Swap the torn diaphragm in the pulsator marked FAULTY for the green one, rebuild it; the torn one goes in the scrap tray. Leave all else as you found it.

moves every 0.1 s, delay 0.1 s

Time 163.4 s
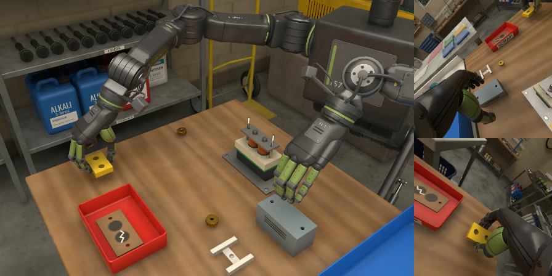C537 R437640423500600499416500446037t515519624i524571626m507572625r490541558l478541552e485589509 L539629385502600501582498557078t515500624i521407625m504406625r488406621l472405607e630582372

R544472505 L491518490
R546475505500499499500r499501499 L497514498
R548477505 L501508501
R549479505 L501503501
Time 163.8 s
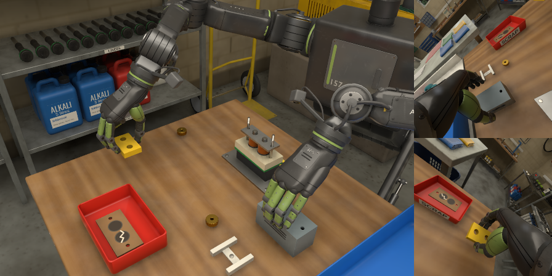C537 R456628424500600499416500445037t515519624i524571626m507572625r490542556l478542551e486582516 L535636381501600500582499558078t515500624i521407626m504406625r488406621l472405607e628585371

R549480504 L501500500500500500500
R550482504
R551484505
R551484505e507483497
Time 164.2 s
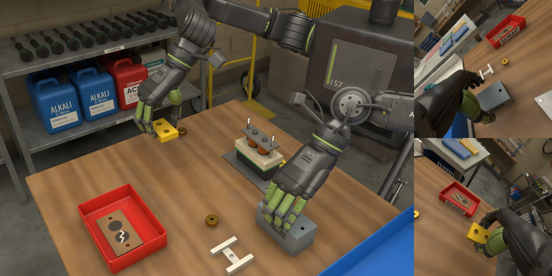C537 R478619426500600499416500445037t515519624i524571626m507572625r489542556l478542551e487576517 L535636381501600500582499558078t515500624i521407626m504406625r488406621l472405607e628585371

R551486504e508482494
R551488504e508483491
R552490505e508483488 L500500501
R552492505500499499500e510483486
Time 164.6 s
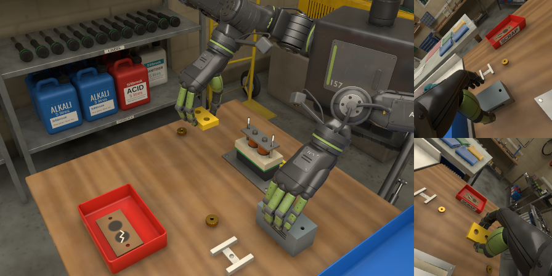C537 R500613428500600499416499445037t515519624i524571626m507572625r489542556l478542551e491569513 L535636381501600500582499558078t515500624i521407626m504406625r488406621l472405607e628585371

R552496505
R550501505
R541509504
R531516503
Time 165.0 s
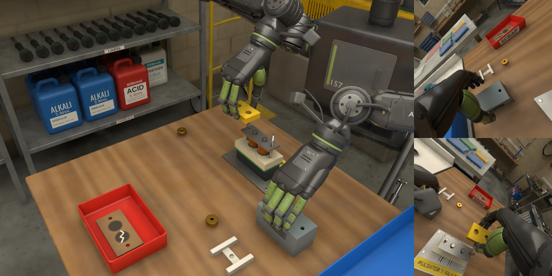C537 R521612430500600499417499444037t515519624i524571626m507572625r489542556l478542551e496563505 L535636381501600500582499558078t515500624i521407626m504406625r488406621l472405607e628585371

R517518502
R506515501
R501509501
hold
